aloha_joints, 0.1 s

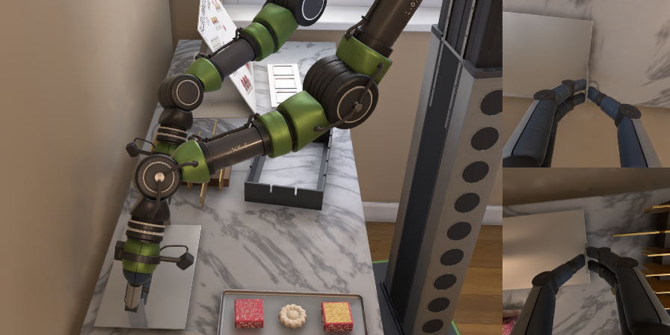R joints -35 34 44 29 -44 116, 604 170 926, 20 -4 -98, -17 -99 0, 0, tips 0 -7 144, 12 7 146, -12 7 146. L joints 17 26 58 -36 -59 -100, 650 440 927, 20 -4 -98, 17 99 0, 0, tips 0 7 144, 12 -6 146, -12 -6 146. Torso joints 806. Base. Camera 535 1150 1725, -10 -80 -59, -99 13 0
[0.297, 0.448, 1.005, -0.629, -1.026, -1.748, 0.00, 0.000, 0.007, 0.144, 0.012, -0.006, 0.146, -0.012, -0.006, 0.146, -0.616, 0.590, 0.764, 0.507, -0.773, 2.021, 0.00, 0.000, -0.007, 0.144, 0.012, 0.007, 0.146, -0.012, 0.007, 0.146, 0.806, 0.000, 0.000, 0.000]

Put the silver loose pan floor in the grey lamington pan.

[0.288, 0.401, 1.183, -0.590, -1.136, -1.829, 0.00, 0.000, -0.021, 0.126, 0.012, 0.014, 0.134, -0.012, 0.015, 0.134, -0.617, 0.514, 1.000, 0.440, -0.914, 2.122, 0.00, 0.000, 0.021, 0.126, 0.012, -0.016, 0.133, -0.012, -0.017, 0.133, 0.806, 0.000, 0.000, 0.000]
